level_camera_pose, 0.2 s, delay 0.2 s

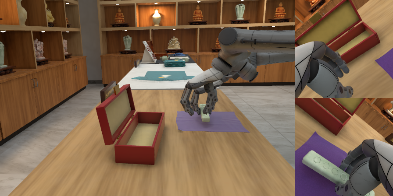R 229 322 1004, 0 100 0, -99 -1 11, 25, tips 15 30 134, 24 71 135, 7 71 135, -11 71 131. L 163 252 800, 0 100 0, 99 0 -11, 29, tips 15 -28 134, 25 -73 135, 6 -73 135, -11 -74 131. Base. Camera 1165, -1 25 97, 100 3 0
R557581501500600500401499511025t500500500i500500500m500500500r500500500 L541563450500600500599500489029t500500500i500500500m500500500r500500500 B500500500

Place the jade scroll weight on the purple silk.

R557584501499600500401499511010t501524492i498487496m500494498r500496499
